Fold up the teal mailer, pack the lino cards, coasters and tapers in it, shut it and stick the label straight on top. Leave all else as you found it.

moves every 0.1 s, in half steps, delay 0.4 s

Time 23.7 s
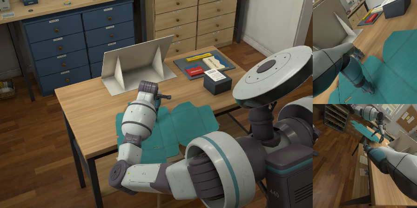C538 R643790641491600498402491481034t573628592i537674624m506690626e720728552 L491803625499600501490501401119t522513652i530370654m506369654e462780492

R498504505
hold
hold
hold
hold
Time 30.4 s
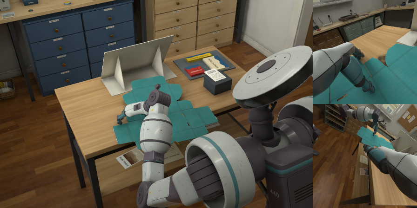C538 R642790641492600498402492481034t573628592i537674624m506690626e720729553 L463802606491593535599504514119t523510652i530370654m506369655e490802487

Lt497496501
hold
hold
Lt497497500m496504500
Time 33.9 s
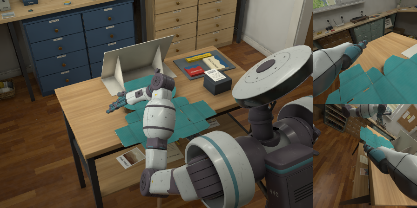C538 R642790641492600498402492481034t573628592i537674624m506690626e721728552 L464781605487593534597505522033t574373593i537330628m506310626e489796496

R390506446502528506500 L456506496499556509500t500500499i500500499
R390508446503528508500 L456508496499556509500t498499500i500497496
R390506446503526508500e494510506 L454506497499556509500t499500500
R389506444503526508500 L454508495499556509500i500496495
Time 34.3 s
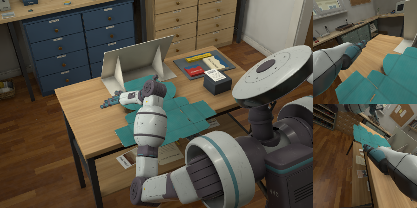C538 R621791631490599501401490501034t573628592i537674624m506690626e723726549 L455783604493594534598512485035t575373592i537326623m506310626e475797483

R387504444503528508500 L454508495499556509500i501496495
R387506444502528506500 L454508495501556508500e433464441
R387504444502526506500 L454506497501554508500e435458447
R387504444503526508500 L454506497499554509500
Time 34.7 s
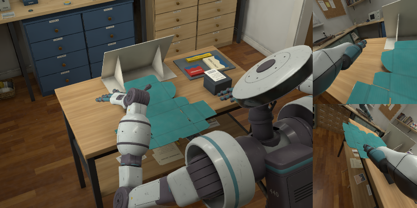C538 R598793620488599505403487521034t573628592i537674624m506690626e721729551 L447784604500595532583518447034t573372592i537326624m506310626e461793469

R390506446504528505500 L454506497498556507500
R390506446504528505500 L454506497498556507500
R388504446504528505500 L454506497498554507500
R388504446504528505500 L454506497498554507500
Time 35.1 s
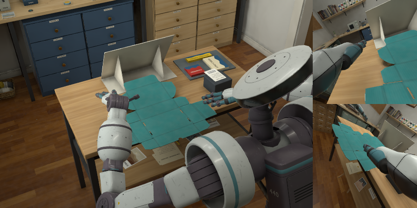C538 R574794609486599508410484540034t573628592i537674624m506690626e712742556 L438786603505596529553522418034t573372592i538325623m506310626e448784459

R388504448504528505500 L454506497498556507500
R388506448503528503500e361604509 L454508497499556509500
R390506446503526503500e353592505 L455506499499554509500
R415534458503520503500e392574487 L456506501496554508500
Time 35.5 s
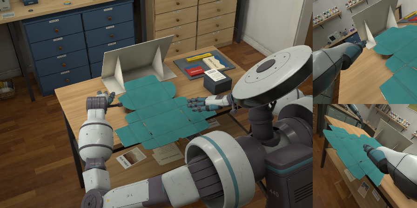C538 R551795597484598512421480558034t573628592i537674624m506690626e691766561 L429788602509597523515522403034t573372592i538325623m506310626e439774457

R453574476503512501500e453554468 L458506500496554508500i500497496
R485584493e494534466 L460504499497554510500
R499564498e508520476 L464506500495554510500
R502548499 L482530504496538508500
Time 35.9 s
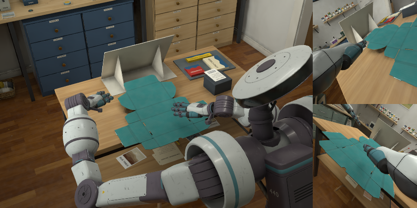C538 R528796586484597516434477572034t573628592i537674624m506690626e664786561 L419789601510598518474520406034t573372592i538325623m506310626e436766466

R500544500 L510564509497516503500
R499546498 L527590512
R499544498 L531590515
R500532500 L523564511
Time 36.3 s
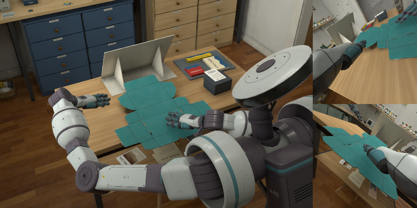C538 R525811585485597518437476574034t573628592i537674624m506690626e664791555 L411791601510599512438516423034t573372592i537326623m506310626e437756480

R502524499i501501497m501499501
L499506503
Rm501497504
Ri500496503m500495506
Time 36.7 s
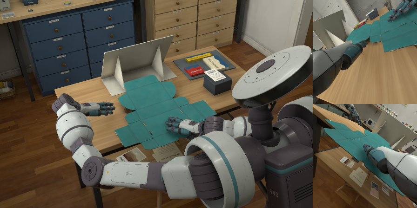C538 R525819585483597520437474573036t573628592i537677620m506692623e666794551 L416808603510599511436514425034t573372592i537326623m506310626e442763483

Ri501499499
Ri501495503m501494507
Ri501499498m501494507 L499500503
Ri501497500m501493508
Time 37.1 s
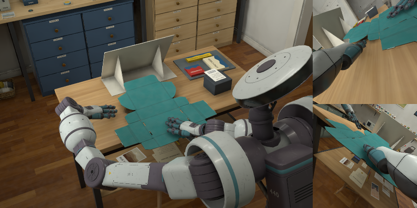C538 R525820585482596521438472573038t573628592i537678618m506693621e667794550 L417810604509599511436514425034t573372592i537326623m506310626e442763483

R500512500i501499499m500492509
Ri501499500m500491510
Ri500499501m500490511
L505506502
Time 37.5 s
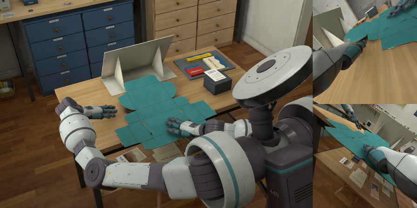C538 R525820585482596521438472573037t573628592i538678617m506693622e666794550 L416810604509599511436514425034t573372592i537326623m506310626e442763483

Ri500499502m500490511 L521516505
Ri500499503m500489512 L540522511500498500500
Ri500498503m501489512 L564514526
Ri500498503m501488513 L579504538
Ri500497504m501488513 L586500544
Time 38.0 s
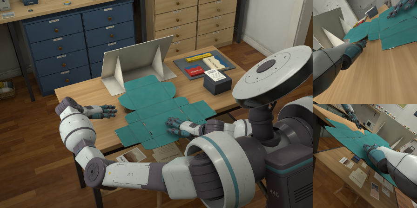C538 R525820585482596521438472573037t573628592i538678616m506693622e666794550 L417811604509599511436514425034t573372592i537326623m506310626e443764483

Rm501487514 L570496543504504499500
Ri499497505m501487514 L534484548510514492500
Ri499498503m501487514 L501468544512522487500m500499499
Ri499497504m502487514 L494448530511520488500
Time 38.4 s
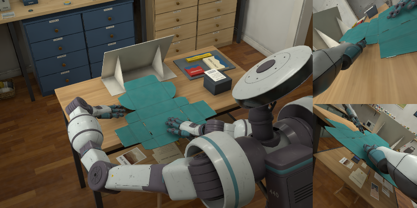C538 R525820585482596521438472573037t573628592i538677617m506692623e666794550 L431813610509599511437514424034t573372592i537326623m506310626e447769484

Ri500499502m502487514 L503434503507514491500i500497496m500500499e489470512
Rm503486514 L513418472m500501500
L524414447502502499500
Ri500499501 L533424431i501495493
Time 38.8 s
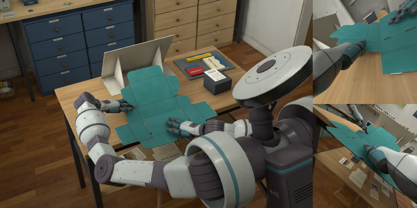C538 R525819585482596522438471573036t573628592i538677619m505691624e666794550 L438808619516597516430523432034t573372592i537326624m506310626e451764495

Ri500498502m503484516 L537436423i501494492
L543452417i502494491
Ri500499501m503484516 L545466412499502496500i503494491
Rm503485515 L545482406i504494491e476522409
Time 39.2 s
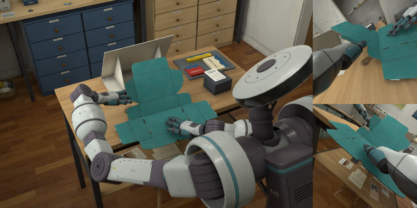C538 R525819585481596523438470573036t573628592i538677620m505692623e667794550 L442791612518597518427525436033t573372592i536328626m506311625e444765483

Ri499500500 L545498404i504495491
L545516406i504494490
L544530408i503495490
Ri500500499m502486514 L542546413i502497492
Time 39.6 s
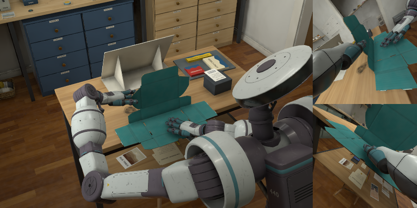C538 R525819585481596522438470573035t573628592i538676621m506689626e667794550 L451782594518597518428525436034t573372592i536325622m506311625e439771464

L538560421
L535574430i501500499
Ri500501500 L521564450i501501502
L490510495i501502504
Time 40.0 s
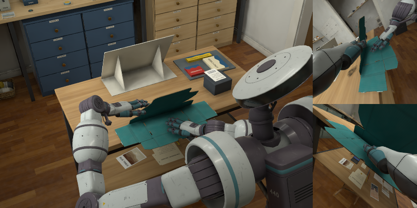C538 R525819585481596522438471573035t573628592i537677620m507689626e667794550 L461785573518597518428526436038t573372592i539318611m506311625e437776442

Rm501486514 L459458535i501503506
L444440558i500503506m500500501
Rm501486513 L441448561i500503506
L435456561i500503505
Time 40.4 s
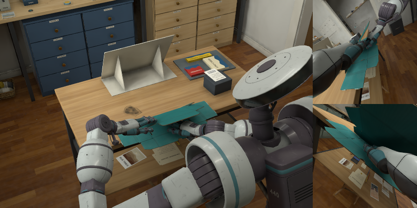C538 R525819585481596522438471573036t573628592i537678619m507690626e667794550 L467797560519596518428526436038t573372592i539317608m506310625e439780431

L428466561
L421480560i499502503
L417492555499500503500i499502503
L414502550498502505500i499502503
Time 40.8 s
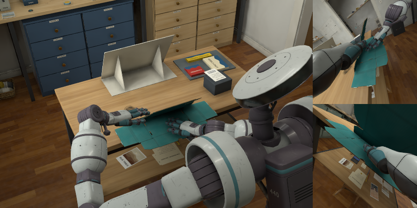C538 R525819585481596523438471573035t573628592i537678620m507689626e667794550 L456786572520596517428526436037t573372592i539320614m506310626e436774446

L412510546495504510500
L412520544491506516500
L422520538487506517500
L455514522491504512500
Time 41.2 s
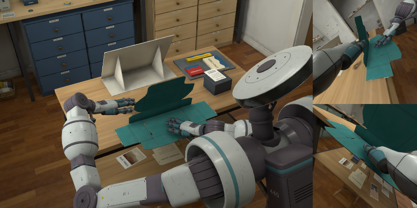C538 R525819585481596522438471573035t573628592i537678620m506689626e667794550 L439782583520597516427526437036t573372592i538322618m506310626e435767461

hold
L497504499
hold
hold
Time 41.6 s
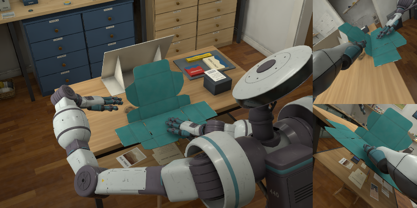C538 R525819585481596522438471573035t573628592i537678620m506689626e667794550 L422785591513599509423516439035t573372592i538323620m506310626e435758475

hold
Rm501487514 L499504504
L498506505
hold
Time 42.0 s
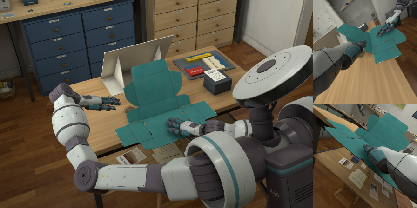C538 R525819585481596522438471573035t573628592i537678620m506689626e667794550 L421785591511599509422515439035t573372592i538323620m506310626e435758475

Ri500500499m501487513
Rm501486513
Ri500500499
R501510502m501487513 L497506503499500503500
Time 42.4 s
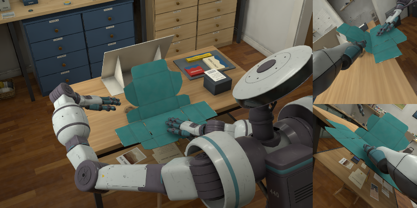C538 R525819585481596522438471573036t573628592i537678620m506690626e667794550 L421786591511599509422514439035t573372592i538323620m506310626e435758475

R502500499 L494508508496502506500
R502490499491500493500i500500501e488488521 L493510511494504506500
R504484499m500489511e491486522 L494510513494504508500
R506482504487494492500m500490509 L493512511494504508500
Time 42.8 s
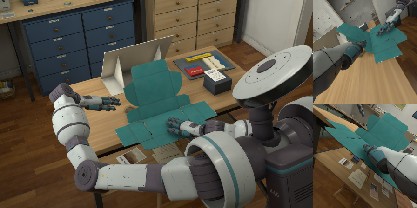C538 R525819585481596522438471573035t573628592i537677619m506689626e667794550 L421786591511599509422514439035t573372592i538323620m506310626e435758475

R505480515478484491500m500490508 L493510511496504508500
R505478526473478490500m500492507 L493508511496504508500
R506480530471476489500m500494505 L493514511494504508500
R506482530469474490500 L494514513494506508500
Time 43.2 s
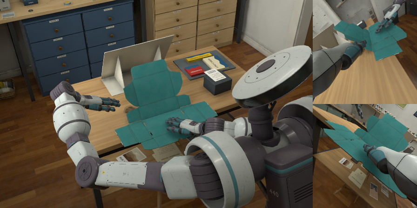C538 R526816585483597520437474573033t573628592i537678619m507684632e666791554 L419788593506600505420508440035t573372592i538323620m506310626e436755480

R506482530469474490500m500498502 L492512513494504508500
R506482528469474490500m500499501 L493512511494504508500
R504482528468474488500m500501499 L493512511494504508500
R504480528468474488500m500502498 L493512511494504508500
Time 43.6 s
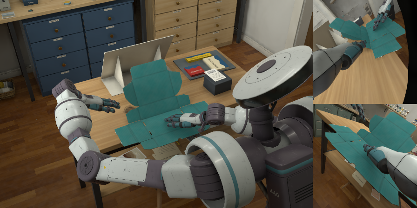C538 R527811589487599503425488565030t573628592i537677620m507679636e668781564 L417790595501600501418501443035t573372592i538323620m506310626e437753484

R504480528469474490500m499503497 L494514513494504508500
R502480529469474490500m499504496 L492510513494504508500
R502478529471474489500m499505495 L493510511494504508500
R503478527471474491500m499506494 L493512511496504508500
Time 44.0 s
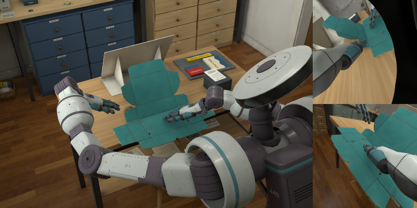C538 R528806594494598483414504550031t573628592i537677620m507681634e665772572 L416792597495600497416494446035t573372592i538323620m506310626e439750489

R503478527473474490500m500505494 L493512511496504508500
R502478525473476490500m500502498 L501510510496504506500
R502476525474476492500 L512510509
R502478525476474492500 L520510510
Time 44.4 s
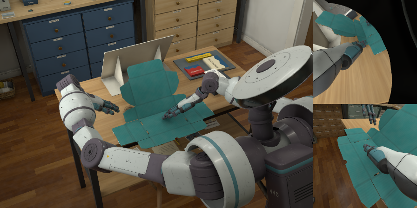C538 R530801599506593463407518531034t573628592i537677620m506687628e656767578 L414795599489599493415487449035t573372592i538323620m506310626e440747494

R502478525476474492500 L525508510
R503492520481482494500 L527510510
R506512511e481492507 L525510510
R508528506499498498500 L527510510
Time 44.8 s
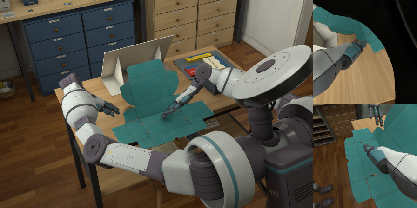C538 R531796603519584448404527508036t573628592i537677620m506690625e644763583 L415797602486599491415483451035t573372592i538323620m506310626e442747497

R510528505 L527506512
R510532503 L527508510i500499500e503504501
R510536503m498499501 L525510510
R507534502m495497504 L518510509
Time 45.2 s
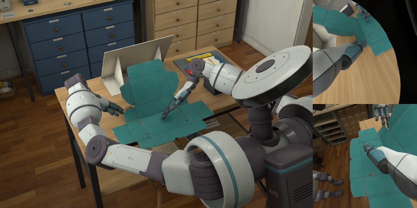C538 R532796606528577442405531495036t573628592i537677620m506690625e638761585 L420799604486599491415483451035t573372592i538323620m506310626e444749497

Rm494495505 Li501500500
Rm492495506 L501502504i501500499
Rm490494508
Rm488494508
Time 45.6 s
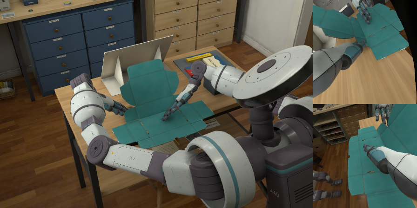C538 R534800607525579443404527495037t573628592i537677620m515694620e640763583 L426800606485599492415483451036t573372592i537322619m506310626e445750498

Rm487493509
Rm486493509
Rm485492509 L498500501i501497495
Rm484492510 Li501497494
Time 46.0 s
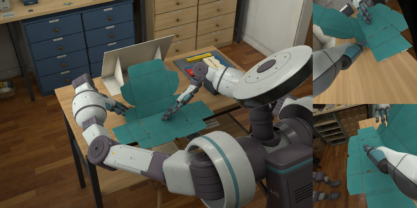C538 R534801607523579443403525495037t573628592i537677620m516693620e641764583 L426801606486599492415483451034t573372592i537325623m506310626e445750498

Rm484491511 L498500501i501496494
Rm483490511 Li501497494
Rm482490511 Li500499495
Rm482488511 Li500500497
Rm481489511
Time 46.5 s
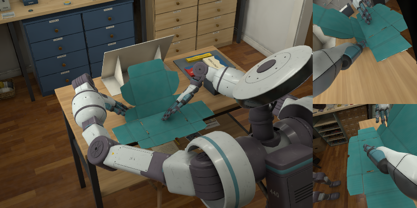C538 R534801607523579444403524495037t573628592i537677620m513693622e641764583 L426800606486599492415483451035t573372592i538324621m506310626e445750498

Rm480488511 L504502494
Rm479487512 L521496463i501500500
L539490431i501500501
Rm479486512 L549484417i501500502
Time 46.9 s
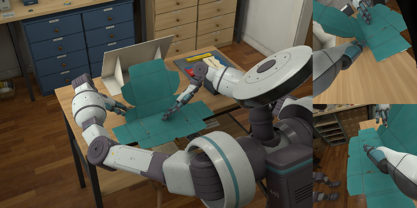C538 R533800607522580444403523494036t573628592i537677620m511692623e641764583 L426800606486599492415483451035t573372592i537323616m506310626e445750498

Rm479486512 L558482422
Rm480486512 L569484444
Rm480486512 L579490472i503500501e493516468
L581500514i501502503m501498498
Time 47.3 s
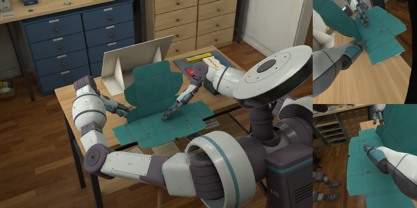C538 R533800607522580444403522494036t573628592i537677620m508691624e641764583 L432798596485599492415483450035t573372592i537323616m506310626e439758483

Rm481485513 L571512545i500501503m501498497
L548520553i499500501m501498497
L516514535m500498497
Rm481484514 L485496486m500499498
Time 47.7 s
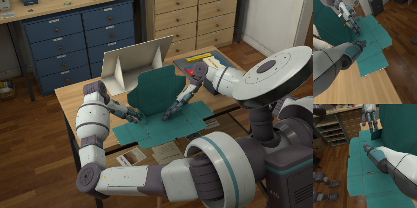C538 R533800607522580444403522493036t573628592i537677620m506691624e641764583 L447795586485598492415483450035t573372592i538323618m506312628e437762475

L460480446
Rm481484514 L435478436
Rm482484514 L422488442m498501501
L426504439497494499500m497504505
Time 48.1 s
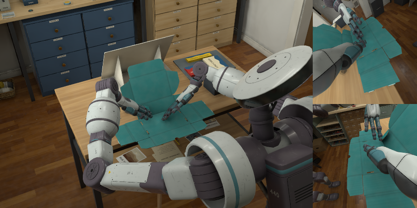C538 R533800607522580444403522493036t573628592i537677620m506691624e641764583 L456797593485599491415483451036t573372592i538323620m507310624e440763480

Rm483483514 L437514429497490499500m497505506
L447514415499488498500m499503504
L459510408502486495500m500500501
L494514411504482494500
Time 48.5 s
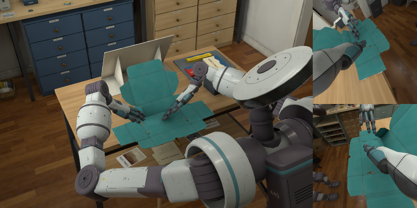C538 R533800607522580444403522493036t573628592i537677620m505690625e641764583 L443793580486599493414484451037t573372592i538323620m508307621e434762466

Rm483484514 L529520413504480494500e486500376
L549522415504478494500
L552520414506478492500
L552522414506478492500
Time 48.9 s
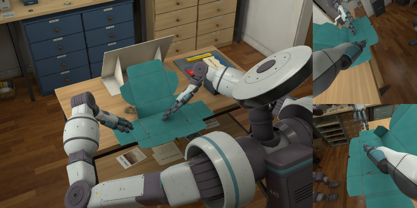C538 R533800607522580444403521493035t573628592i537677620m506690625e641764583 L433795561489599493419487443035t573372592i538323620m506311626e429763443

L551522416506478492500
L547520422506480492500
L544520427506480492500
L555524447504484492500
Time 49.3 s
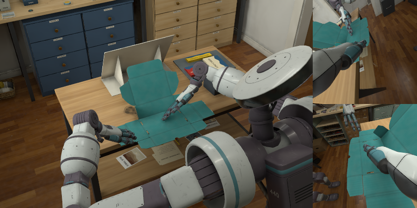C538 R533800607522580444403522493036t573628592i537677620m506690625e641764583 L444799542494600496429493430035t573372592i538323620m506310626e428760416

Rm483483514 L573532472502488495500
Rm484483514 L585540495501490497500
L592544508499492498500
L596544513500494500500
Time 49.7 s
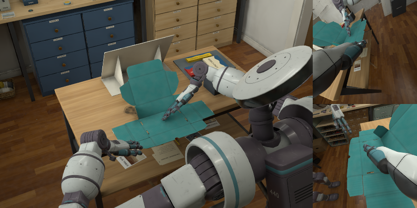C538 R533800607522580444403522493036t573628592i537677620m506690626e641764583 L455803525499600499441499419035t573372592i537323620m506310626e428750394

L596542513500494500500
L589544524500494500500
L580544540
L561532565
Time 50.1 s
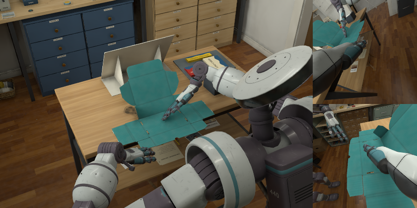C538 R533800607522580444403522493035t573628592i537677620m506690625e641764583 L474811524500600500447500415035t573372592i537323620m506310626e433759395

Rm484483515 L541514585502500499500
L525484570
L514454533
L503436516
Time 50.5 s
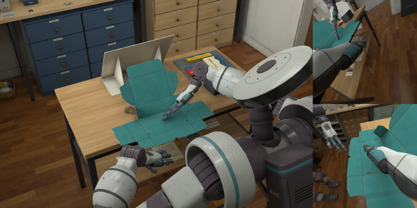C538 R533800607522580444403522493036t573628592i537677620m506690625e641764583 L492820530500600499450500414035t573372592i538323620m506310626e441777406

L495436517
L487440530
L481444543
L476458553m495496495
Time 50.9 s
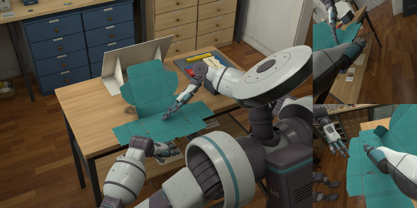C538 R533800607522580444403522493035t573628592i537677620m507690626e641764583 L497814541500600500450500414034t573372592i537323620m507312628e442781418

L472474559m494496495
Rm486483515 L469494564m493495494
L468510564m493496494
L468508524497498499500m492496495
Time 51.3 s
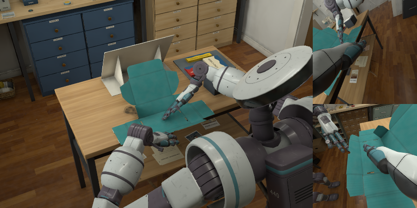C538 R533800607521580444403522494036t573628592i537677620m505690626e641764583 L494802547499600500449500414033t573372592i537323620m510314630e439779427

L470500464498504501500m492497496
L461498437500512500500
Rm485483515 L446508443500520500500m495499499
L437516465497526499500
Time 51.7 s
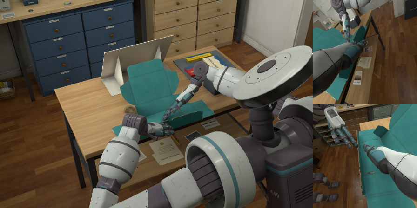C538 R533800607521580444403522495036t573628592i537677620m505690626e641764583 L489801559500600501448501415035t573372592i537323620m509310625e440780435

L436520482497530499500m499500500
Rm487483514 L437514488496532501500m500502502
Rm487483514 L433504485494530506500m501502503
L429490480489526512500m502502503
